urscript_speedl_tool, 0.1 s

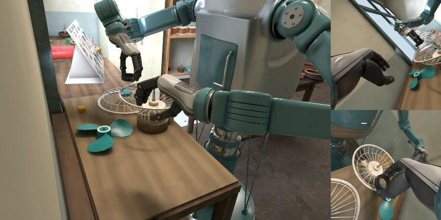R -106 257 747, -2 100 -1, 70 1 -71, 48, tips 14 15 125, 22 77 126, 4 78 126. L -21 234 458, -59 72 37, 61 70 -39, 28, tips 15 -25 125, 21 -68 125, 4 -69 125. Base. Camera 440, 3 46 89, 100 -6 0

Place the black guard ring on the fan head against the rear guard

speedl(in_tool([0.056, 0.191, -0.001, 0.01, -0.01, -0.44]), a=5) # right
rq_move(168) # right
set_thumb([0.000, 0.000, 0.000]) # right
set_index([0.000, 0.000, 0.000]) # right
set_middle([0.000, 0.000, 0.000]) # right
speedl(in_tool([0.000, 0.000, 0.000, 0.00, 0.00, 0.00]), a=5) # left
rq_move(180) # left
set_thumb([0.000, 0.000, 0.000]) # left
set_index([0.000, 0.000, 0.000]) # left
set_middle([0.000, 0.000, 0.000]) # left
set_base([0.000, 0.000, 0.00])
